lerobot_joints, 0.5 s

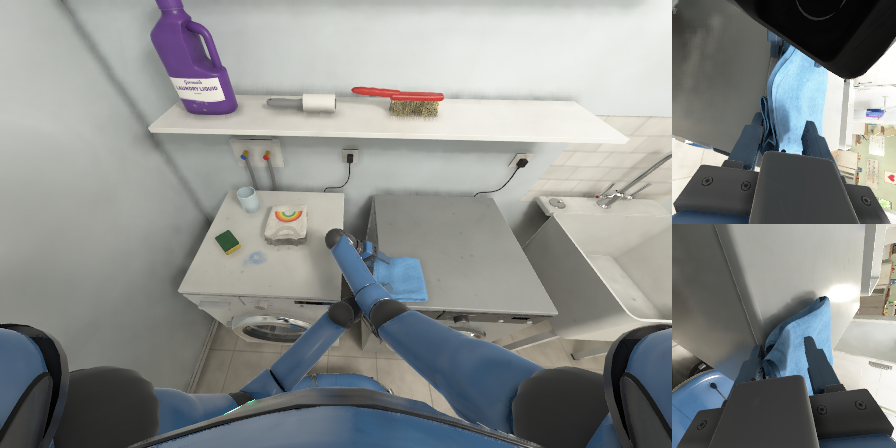R joints -25 29 56 -47 -109 23, 538 -174 25, -6 -79 -61, -5 -61 79, 49. L joints -45 -5 95 11 -30 53, 431 -166 22, 55 -68 -48, -4 -60 80, 49. Torso joints 717. Base. Camera 107 0 787, 63 0 -77, 0 -100 0
{"right_j1.pos": -24.7, "right_j2.pos": 28.6, "right_j3.pos": 56.0, "right_j4.pos": -46.8, "right_j5.pos": -108.8, "right_j6.pos": 23.1, "right_grip.pos": 52, "left_j1.pos": -45.0, "left_j2.pos": -4.9, "left_j3.pos": 95.0, "left_j4.pos": 11.5, "left_j5.pos": -29.7, "left_j6.pos": 53.3, "left_grip.pos": 52, "t1.pos": 716.6, "forward.pos": 0.0, "left.pos": 0.0, "turn_left.pos": 0.0}

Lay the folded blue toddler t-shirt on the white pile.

{"right_j1.pos": -25.7, "right_j2.pos": 29.8, "right_j3.pos": 53.3, "right_j4.pos": -46.1, "right_j5.pos": -108.5, "right_j6.pos": 24.9, "right_grip.pos": 14, "left_j1.pos": -43.7, "left_j2.pos": -5.9, "left_j3.pos": 95.5, "left_j4.pos": 13.8, "left_j5.pos": -29.3, "left_j6.pos": 50.2, "left_grip.pos": 15, "t1.pos": 716.6, "forward.pos": 0.0, "left.pos": 0.1, "turn_left.pos": 0.0}
